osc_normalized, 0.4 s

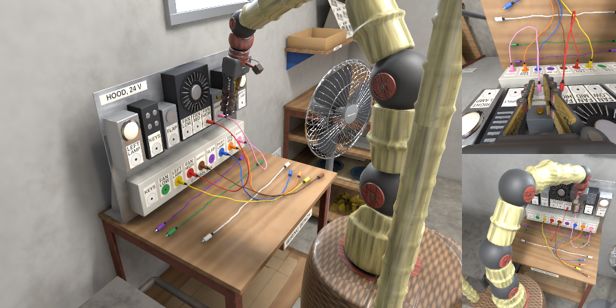R 610 -215 267, 23 1 -97, 0 100 1, 20. Camera -63 692 679, 53 -71 -47, -81 -58 -4

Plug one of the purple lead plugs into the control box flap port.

[-0.116, 0.196, 0.100, -0.004, 0.015, 0.232, 0.70]
